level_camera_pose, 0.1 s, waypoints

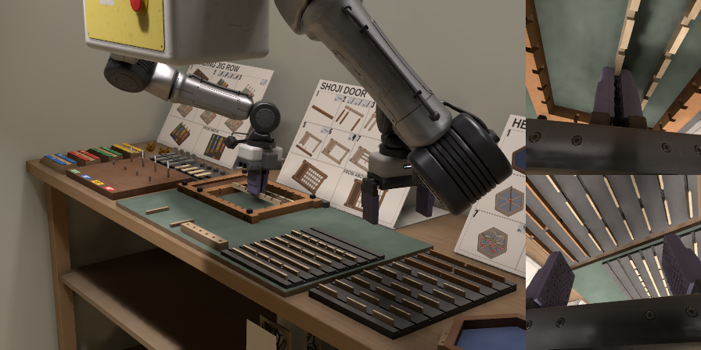R 229 428 1295, 0 100 0, -93 0 -36, 94. L -18 536 1796, -12 99 -9, 80 15 59, 5. Base. Camera 581, 0 27 96, 100 1 0
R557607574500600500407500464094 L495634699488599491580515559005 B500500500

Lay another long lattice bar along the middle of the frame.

L495635699501600500581499559000 B500501500
